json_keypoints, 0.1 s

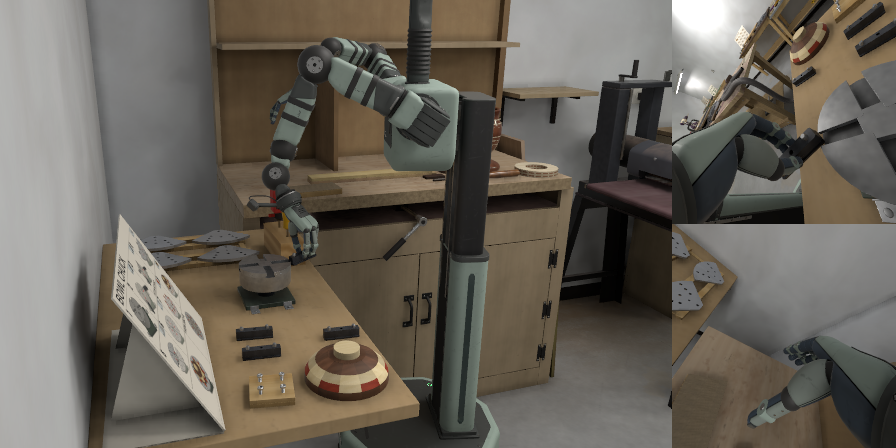R 416 -344 326, 0 -2 -100, 99 -17 1, 81, tips 13 -10 103, 18 89 104, 3 90 105, -11 90 102. L 372 283 104, -5 0 -100, 69 -72 -3, 11, tips 13 -26 105, 20 -49 106, 5 -50 105, -8 -36 47. Base. Camera 382 1716 654, -6 -95 -32, -100 6 1
{"right": {"points": [415.5, -342.2, 445.7, 366.3, -335.9, 325.4, 465.5, -352.7, 326.0], "thumb": [12.5, -10.4, 103.3], "index": [17.7, 89.0, 104.3], "middle": [3.3, 89.6, 105.3], "ring": [-10.5, 89.9, 102.2]}, "left": {"points": [377.8, 283.9, 223.4, 383.1, 272.2, 103.1, 361.6, 294.5, 104.0], "thumb": [12.8, -25.6, 104.6], "index": [19.8, -48.9, 105.6], "middle": [5.4, -49.6, 105.4], "ring": [-8.3, -35.8, 46.9]}, "base": [0.0, 0.0, 0.000]}

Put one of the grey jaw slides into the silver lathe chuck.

{"right": {"points": [415.1, -342.4, 445.7, 366.0, -336.1, 325.4, 465.2, -352.9, 326.1]}, "left": {"points": [378.0, 282.7, 219.5, 380.2, 275.2, 99.4, 366.6, 289.8, 99.9], "thumb": [14.9, -43.5, 98.7], "index": [18.1, -39.1, 101.8], "middle": [4.6, -41.7, 101.5], "ring": [-8.3, -35.3, 47.2]}, "base": [0.1, 0.0, 0.000]}
